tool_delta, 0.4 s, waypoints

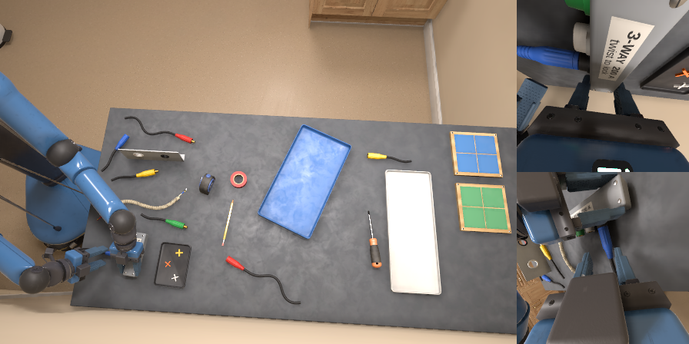R -539 1230 85, 45 82 35, -25 49 -83, 42. L -449 1263 42, -10 79 -61, 98 -1 -17, 44. Base. Camera 1297, -1 95 30, 100 1 0

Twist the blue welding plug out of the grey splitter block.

R514501525500500500494 L499507498516500487490 B500500500
